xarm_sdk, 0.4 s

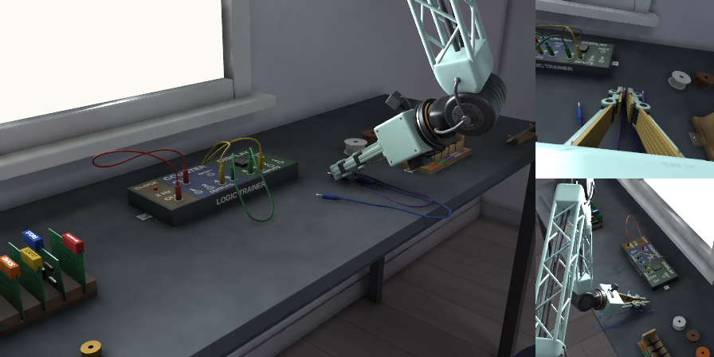R 391 -529 30, -4 -82 -57, -100 4 0, 9. Camera 1311 154 466, -66 -65 -37, -70 71 -1
arm.set_servo_cartesian([390.5, -528.6, 29.9, 180.0, -55.0, -92.6])
arm.set_gripper_position(45)

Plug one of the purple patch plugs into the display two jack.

arm.set_servo_cartesian([400.0, -533.0, 59.8, 167.2, -52.8, -88.4])
arm.set_gripper_position(0)
